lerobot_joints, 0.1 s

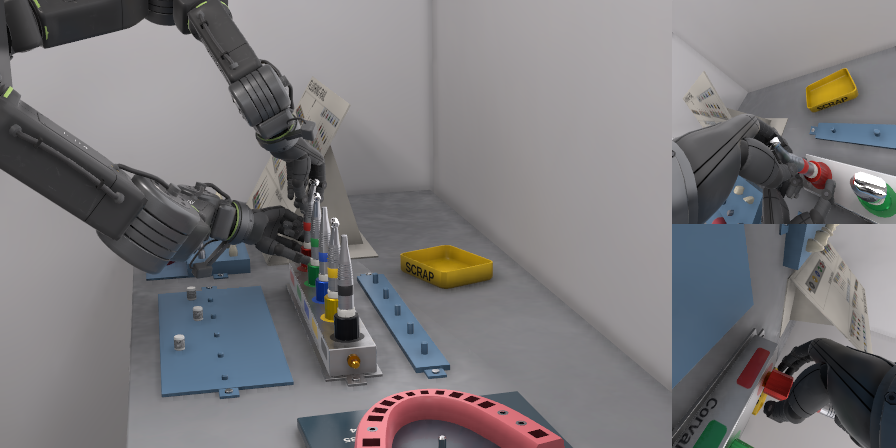R joints 50 -2 -91 77 -20 -58 13, 536 164 57, 86 -25 -45, 28 96 0, 40, tips 13 13 104, 20 66 105, 5 66 105, -8 34 55, -18 33 49. L joints 105 26 -126 103 67 -80 131, 538 164 135, -1 -1 -100, -65 -76 1, 8, tips 13 -30 104, 17 -53 105, 4 -48 105, -11 -46 102, -23 -48 92. Torso joints 809. Base. Camera 329 -1433 514, 15 96 -25, 99 -16 -3
{"right_j1.pos": 49.7, "right_j2.pos": -2.4, "right_j3.pos": -91.2, "right_j4.pos": 77.1, "right_j5.pos": -19.7, "right_j6.pos": -58.4, "right_j7.pos": 13.0, "right_grip.pos": 50, "right_thumb_x.pos": 12.9, "right_thumb_y.pos": 13.0, "right_thumb_z.pos": 104.2, "right_index_x.pos": 19.6, "right_index_y.pos": 65.5, "right_index_z.pos": 105.2, "right_middle_x.pos": 5.3, "right_middle_y.pos": 65.7, "right_middle_z.pos": 105.3, "right_ring_x.pos": -8.3, "right_ring_y.pos": 34.2, "right_ring_z.pos": 55.2, "right_little_x.pos": -18.3, "right_little_y.pos": 33.1, "right_little_z.pos": 49.1, "left_j1.pos": 105.0, "left_j2.pos": 26.2, "left_j3.pos": -126.2, "left_j4.pos": 102.5, "left_j5.pos": 66.6, "left_j6.pos": -80.3, "left_j7.pos": 130.8, "left_grip.pos": 10, "left_thumb_x.pos": 13.0, "left_thumb_y.pos": -29.9, "left_thumb_z.pos": 103.7, "left_index_x.pos": 17.2, "left_index_y.pos": -52.7, "left_index_z.pos": 105.0, "left_middle_x.pos": 3.6, "left_middle_y.pos": -48.5, "left_middle_z.pos": 104.6, "left_ring_x.pos": -10.8, "left_ring_y.pos": -45.9, "left_ring_z.pos": 102.0, "left_little_x.pos": -23.4, "left_little_y.pos": -48.0, "left_little_z.pos": 91.8, "t1.pos": 808.9, "forward.pos": 0.0, "left.pos": 0.0, "turn_left.pos": 0.0}

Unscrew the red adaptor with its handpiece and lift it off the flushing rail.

{"right_j1.pos": 48.0, "right_j2.pos": -7.7, "right_j3.pos": -89.5, "right_j4.pos": 71.9, "right_j5.pos": -21.0, "right_j6.pos": -65.9, "right_j7.pos": 14.6, "right_grip.pos": 38, "right_thumb_x.pos": 12.9, "right_thumb_y.pos": 18.0, "right_thumb_z.pos": 104.2, "right_index_x.pos": 19.6, "right_index_y.pos": 60.5, "right_index_z.pos": 105.2, "right_middle_x.pos": 5.3, "right_middle_y.pos": 60.9, "right_middle_z.pos": 105.3, "right_ring_x.pos": -8.3, "right_ring_y.pos": 34.2, "right_ring_z.pos": 55.3, "right_little_x.pos": -18.0, "right_little_y.pos": 32.3, "right_little_z.pos": 50.4, "left_j1.pos": 109.8, "left_j2.pos": 15.3, "left_j3.pos": -135.1, "left_j4.pos": 92.9, "left_j5.pos": 86.0, "left_j6.pos": -80.5, "left_j7.pos": 145.2, "left_grip.pos": 0, "left_thumb_x.pos": 15.2, "left_thumb_y.pos": -48.0, "left_thumb_z.pos": 96.5, "left_index_x.pos": 16.6, "left_index_y.pos": -41.3, "left_index_z.pos": 101.1, "left_middle_x.pos": 4.2, "left_middle_y.pos": -43.3, "left_middle_z.pos": 101.9, "left_ring_x.pos": -10.8, "left_ring_y.pos": -46.0, "left_ring_z.pos": 102.0, "left_little_x.pos": -23.4, "left_little_y.pos": -48.0, "left_little_z.pos": 91.8, "t1.pos": 808.8, "forward.pos": 0.0, "left.pos": 0.0, "turn_left.pos": 0.0}
